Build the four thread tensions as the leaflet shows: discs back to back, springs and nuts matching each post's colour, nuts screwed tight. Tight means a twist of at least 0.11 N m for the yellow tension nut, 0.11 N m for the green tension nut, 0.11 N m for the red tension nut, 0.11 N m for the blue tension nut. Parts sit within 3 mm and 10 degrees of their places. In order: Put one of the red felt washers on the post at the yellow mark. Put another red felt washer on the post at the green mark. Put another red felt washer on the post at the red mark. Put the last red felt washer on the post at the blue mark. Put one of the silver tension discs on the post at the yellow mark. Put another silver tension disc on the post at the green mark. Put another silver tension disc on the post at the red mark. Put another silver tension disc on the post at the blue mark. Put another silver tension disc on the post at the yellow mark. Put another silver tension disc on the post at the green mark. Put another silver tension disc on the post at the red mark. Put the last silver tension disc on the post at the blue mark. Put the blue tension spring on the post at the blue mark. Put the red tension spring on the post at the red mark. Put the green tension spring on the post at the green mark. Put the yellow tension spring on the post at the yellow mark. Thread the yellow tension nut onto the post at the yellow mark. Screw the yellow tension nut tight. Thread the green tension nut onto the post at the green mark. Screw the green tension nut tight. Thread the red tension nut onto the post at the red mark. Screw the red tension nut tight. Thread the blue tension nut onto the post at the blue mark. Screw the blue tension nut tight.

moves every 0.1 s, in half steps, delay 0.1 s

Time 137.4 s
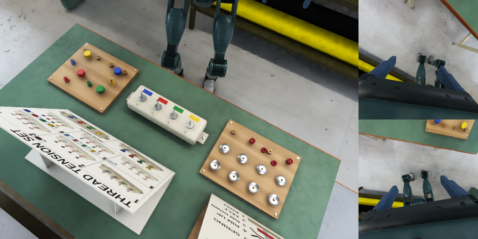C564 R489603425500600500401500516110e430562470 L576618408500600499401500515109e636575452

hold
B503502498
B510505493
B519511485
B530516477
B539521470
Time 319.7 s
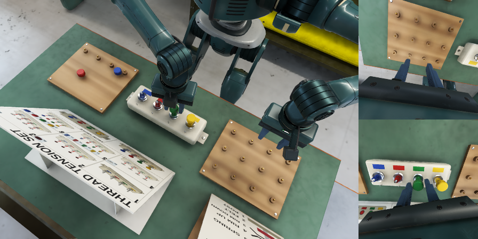C564 R496655336500600500600500495033e451583394 L560647309500600500414500552042e630597336

R500500500500388500500
R501502502500386500500
R500502500500386500500
R498500501500384500500
R500500500500386500500
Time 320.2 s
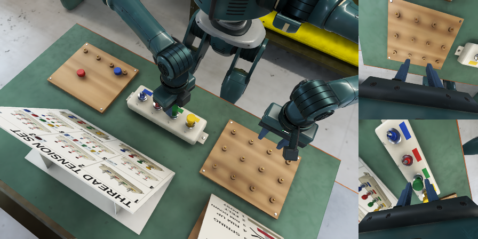C564 R496655336500600500555500583033e449588394 L560647309500600500414500552042e630596336

R500500500500386500500
R500500500500386500500
R500500500500386500500
R500502500502386499500e497510500
R500500500502386499500
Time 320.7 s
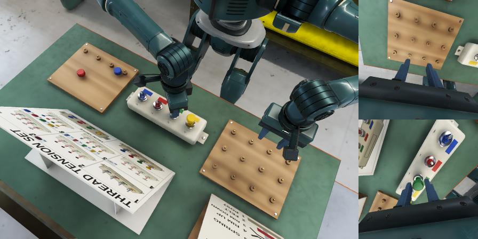C564 R496655337500600500466500594033e447592394 L560647309500600500414500552042e630596336

R500500500500386500500
R500500500500386500500
R500500500500386500500
R500500500500386500500
R500500500500386500500
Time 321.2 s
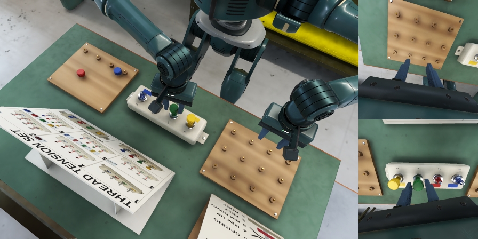C564 R496655336500600500402500519033e446595394 L560647309500600500414500552042e630596336

R500500500500394500487
R500500500500434500500
R500502500500486500500
R500502500500546500500e503488500
R500502500500590500500
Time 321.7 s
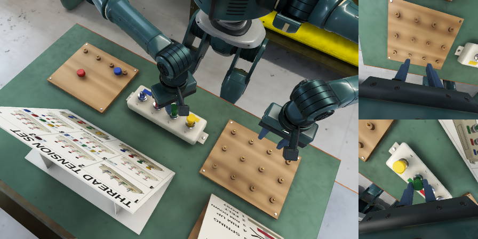C564 R496655336500600500412500452025e446597393 L560647309500600500414500552042e630596336

R500502500501612502494
R500502500500614500500
R500502500500614500500
R500502500500614500500
R500502500500614500500
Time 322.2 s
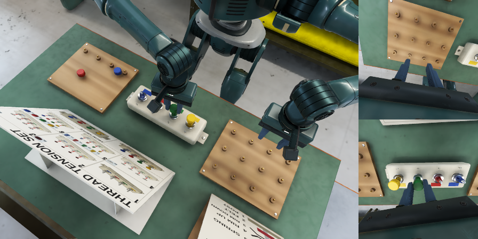C564 R496655336500600500409500542025e447594394 L560647309500600500414500552042e630597336

R500502500500614500500e506482501
R500502500500614500500
R500502500500612500500
R500502500500614500500
R500500500500614500500
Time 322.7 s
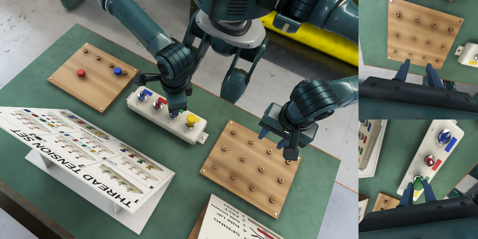C564 R496655336500600500490500599025e448590394 L560647309500600500414500552042e630597336

R500500500500614500500e508478501
R500500500500614500500
R500500500501614502500
R500500500500614500500
R500500500500614500500
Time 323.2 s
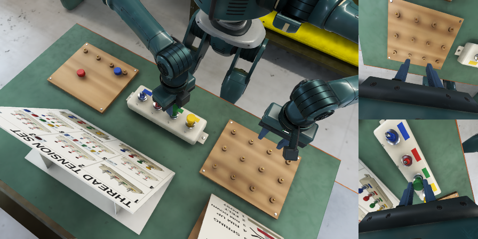C564 R496655336500600500586500551025e450585394 L560647309500600500414500552042e630596336

R500500500500614500500e512476503
R500500500500614500500
R500500500500614500500
R500500500500614500500
R500500500500614500500
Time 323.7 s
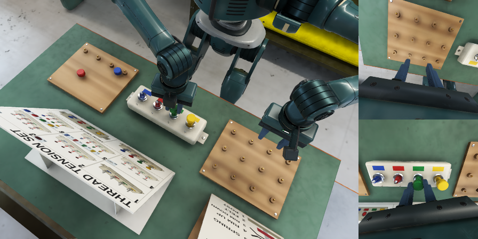C564 R496655336500600500587500451025e453579395 L560647309500600500414500552042e630597336

R500500500500614500500e520472503
R500500500500614500500
R500500500500614500500
R500500500500612500500
R502500499500614500500
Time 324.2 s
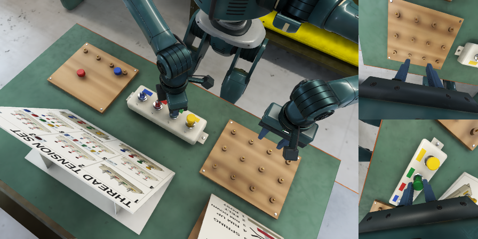C564 R496655336500600500513500401025e457574395 L560647309500600500414500552042e630596336

R502500499500608500500
R502498499500568500500
R502498499500526500500
hold
hold
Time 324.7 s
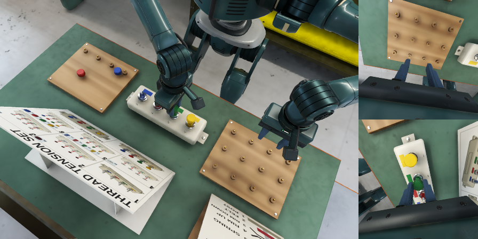C564 R496656337500600500444500417025e462569396 L560647309500600500414500552042e630596336

R502498499500496500510
R502498499500486500508
R500500500500448500500
R498502501500408500500
R498502501500390500500
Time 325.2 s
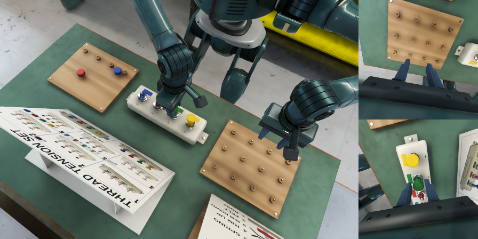C564 R496655336500600500458500409033e461570396 L560647309500600500414500552042e630596336

R500500500500386500500
R500500500500388500500
R500500500500388500500
R500500500500386500500
R500500500500384500500e489518498
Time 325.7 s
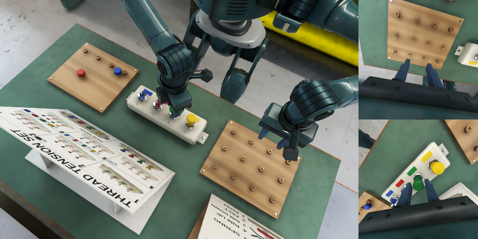C564 R496655337500600500564500423033e454579395 L560647309500600500414500552042e630596336

R500500500500386500500
R500500500500388500500
R500500500500386500500
R500502500500386500500
R500502500500386500500
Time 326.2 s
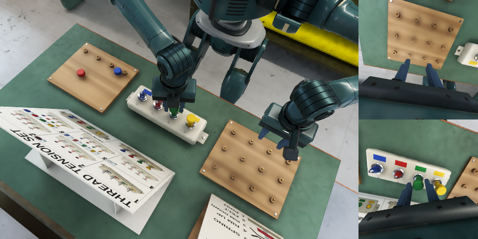C564 R496655337500600500599500515033e450584394 L560647309500600500414500552042e630597336

R500500500500386500500
R500500500500388500500
R500500500500386500500
R500500500500386500500e494512499
R500500500500384500500
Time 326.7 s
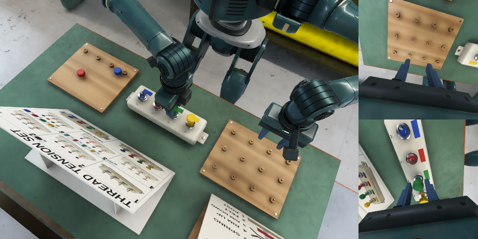C564 R496655336500600500537500593033e448589394 L560647309500600500414500552042e630596336

R500500500500386500500
R500502500500386500500
R500502500500388500500
R500500500500386500500
R500500500501386502500
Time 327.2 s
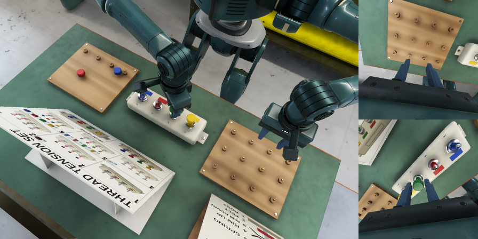C564 R496655336500600499447501585033e447593394 L560647309500600500414500552042e630596336

R500500500501386502500
R500500500502386499500e500508497
R500500500502386499500
R500500500500386500500
R500502500500394500486
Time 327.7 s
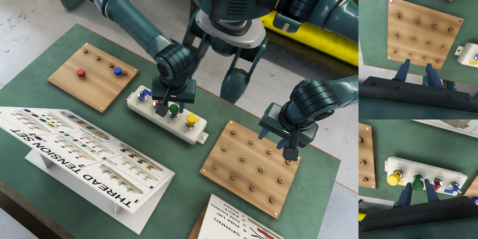C564 R496655336500600500401500488033e446596393 L560647309500600500414500552042e630596336

R500500500500434500500
R500500500500486500500
R500500500500546500500
R500500500500590500500
R500500500498610501500e503486500
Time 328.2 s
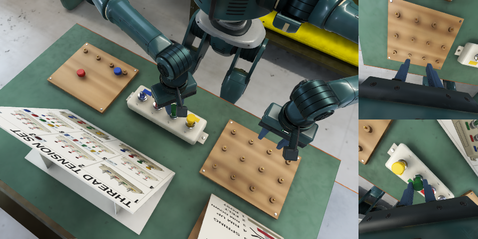C564 R496655336500600500404500471025e446597393 L560647309500600500414500552042e630596336

R500500500498614501500
R500500500500614500500
R500500500500616500500e504482502
R500500500500614500500
R500500500500614500500
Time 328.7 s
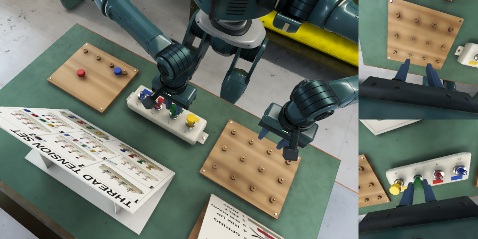C564 R496656336500600500420500560025e447594394 L560647309500600500414500552042e630596336

R500500500500614500500
R500500500500614500500
R500498500500614500500
R500498500500614500500e508478501
R500498500500616500500
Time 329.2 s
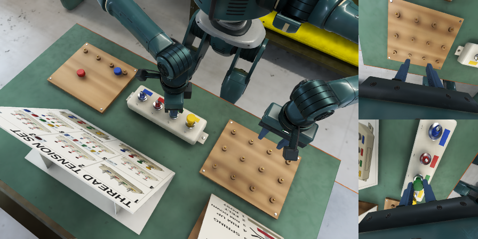C564 R496656336500600500510500599025e448590394 L560647309500600500414500552042e630596336

R500498500500614500500
R500498500500614500500
R500498500500614500500
R500498500500614500500e511476502
R500498500500614500500
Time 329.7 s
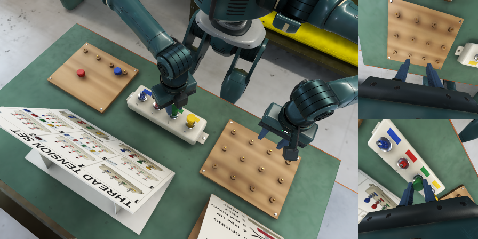C564 R496656336500600500595500532025e450584394 L560647309500600500414500552042e630596336

R500498500500614500500
R500498500500614500500
R500498500500614500500
R500498500500614500500e518472504
R500498500500614500500
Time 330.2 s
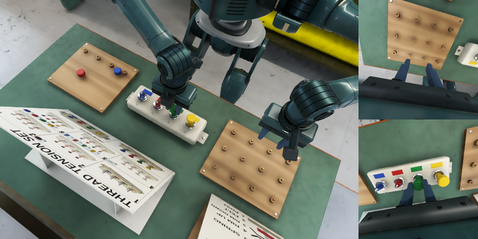C564 R496656336500600500582500443025e453580395 L560647309500600500414500552042e630596336

R500498500500614500500
R500498500500614500500
R500498500500614500500
R502498499500614500500
R502498499500606500500
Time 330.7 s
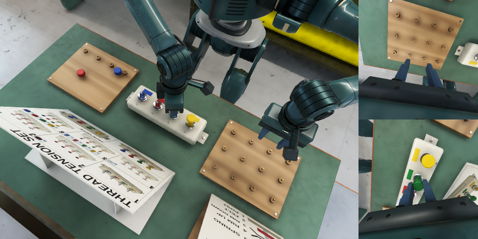C564 R496656337500600500493500400025e458573395 L560647309500600500414500552042e630596336

R502496499500568500500
R502496499500528500500
hold
hold
R502496499500496500510
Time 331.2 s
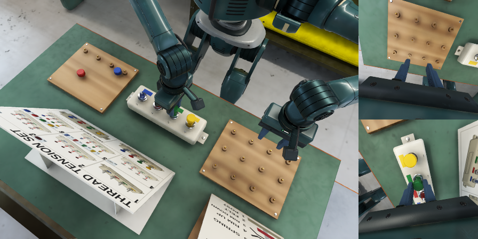C564 R496656337500600500444500417025e461570396 L560647309500600500414500552042e630596336

R502496499500486500508
R500498500500448500500
R498502501500410500500
R498502501500390500500
R498502501500386500500
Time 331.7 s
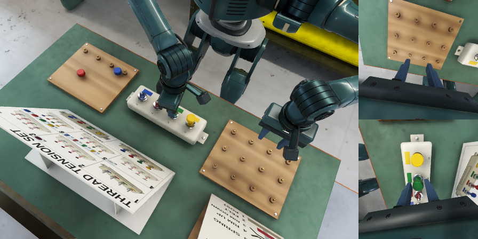C564 R496656336500600500486500401033e457574395 L560647309500600500414500552042e630596336

R500502500500386500500
R500500500500384500500
R500500500500386500500e486520498
R498502501500386500500
R500500500500386500500
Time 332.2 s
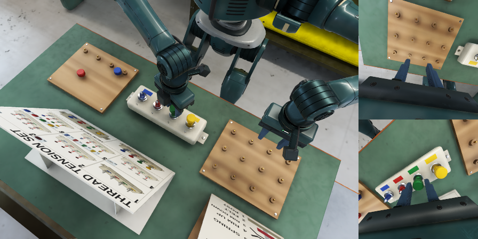C564 R496656336500600500571500430033e453579395 L560647309500600500414500552042e630596336

R500500500500386500500
R500500500500386500500
R500502500500388500500
R500502500500388500500
R500500500500386500500e494512499
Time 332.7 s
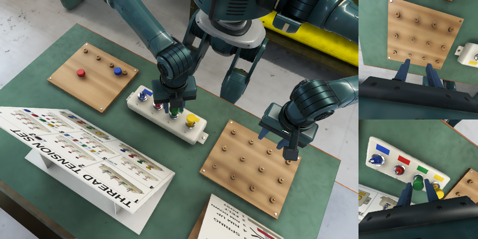C564 R496656336500600500593500536033e449586394 L560647309500600500414500552042e630596336

R500500500500386500500
R500500500500386500500
R500500500500386500500
R501500502500386500500
R500500500500386500500
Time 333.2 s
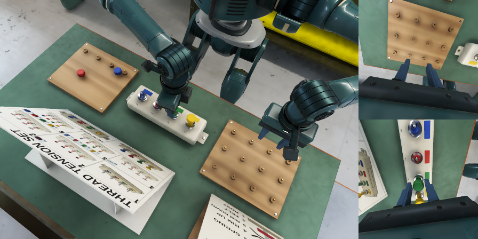C564 R496656336500600500527500596033e448590394 L560647309500600500414500552042e630597336

R500502500500388500500
R499500498500388500500
R500500500502386499500
R500500500500386500500e499508498
R500500500500386500500
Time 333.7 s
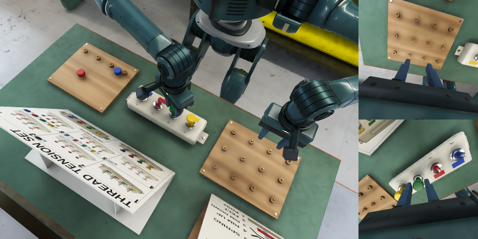C564 R496656336500600500431500573033e447594394 L560647309500600500414500552042e630597336

R500500500500386500500
R500500500500386500500
R500500500500386500500
R501500502500394500487
R500502500501434502500
